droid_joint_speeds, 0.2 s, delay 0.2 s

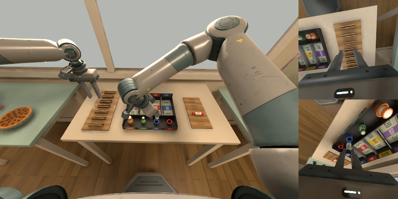R joints 106 3 -108 121 -89 96 -7, 459 -37 128, 27 -41 -87, 84 54 0, 21. L joints 118 54 -120 112 103 -78 52, 555 327 167, 0 0 -100, 1 100 0, 44. Torso joints 679. Base. Head 0 47. Camera 136 4 584, 68 0 -73, 0 -100 0

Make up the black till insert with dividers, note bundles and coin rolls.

[0.00, 0.00, 0.00, 0.00, 0.00, 0.00, 0.00, 0.99, 0.00, 0.00, 0.00, 0.00, 0.00, 0.00, 0.00, 0.66, 0.000, 0.000, 0.000, 0.00, 0.00, 0.00]
